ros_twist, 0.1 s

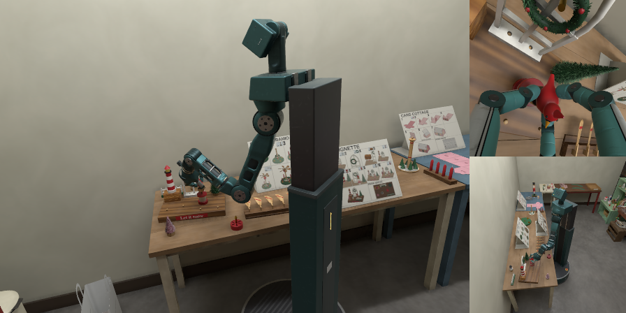R 499 46 151, 21 -59 -78, -73 -62 27, 26, tips 0 -20 152, 18 10 152, -19 11 152. Base. Camera -535 863 783, 64 -68 -36, -75 -65 -10

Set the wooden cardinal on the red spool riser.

twist: {linear: {x: 0.000, y: 0.000, z: 0.000}, angular: {x: 0.00, y: 0.00, z: 0.00}}
gripper: {position: 0.011}
thumb: {thumb_x: 0.000, thumb_y: 0.000, thumb_z: 0.000}
index: {index_x: 0.000, index_y: 0.000, index_z: 0.000}
middle: {middle_x: 0.000, middle_y: 0.000, middle_z: 0.000}
cmd_vel: {linear: {x: 0.000, y: 0.000}, angular: {z: 0.00}}
